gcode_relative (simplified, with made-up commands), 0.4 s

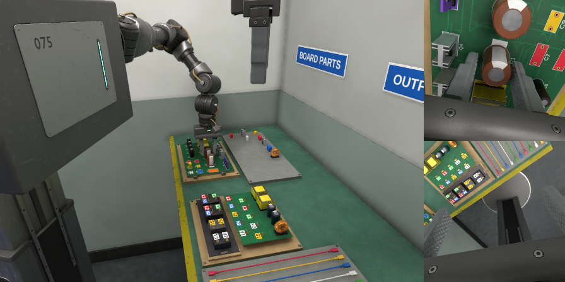R 456 7 488, 0 0 -100, 0 -100 0, 110. L 236 557 44, 1 0 -100, -92 -38 -1, 39. Base. Camera 473 -439 564, -20 89 -42, 98 20 -3

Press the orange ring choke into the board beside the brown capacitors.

T1 G91 G1 X0.1 Y0.1 Z-0.3
T2 G91 G1 X-0.4 Y0.3 Z7.2
